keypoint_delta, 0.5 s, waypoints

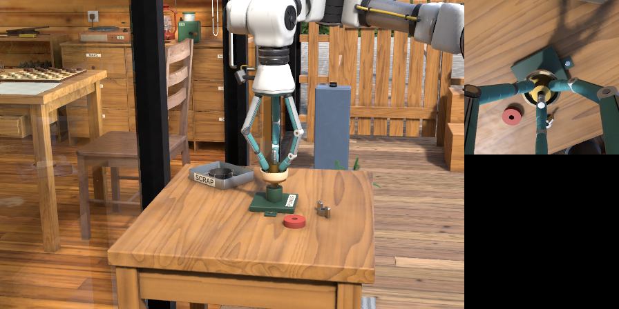R 78 387 1298, 0 100 0, 93 0 37, 23, tips 0 -18 199, 15 9 200, -17 9 200. Camera 1296, 0 27 96, 100 2 0

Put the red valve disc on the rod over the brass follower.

R502455494473501489527501510t500484500i514508499m488507500
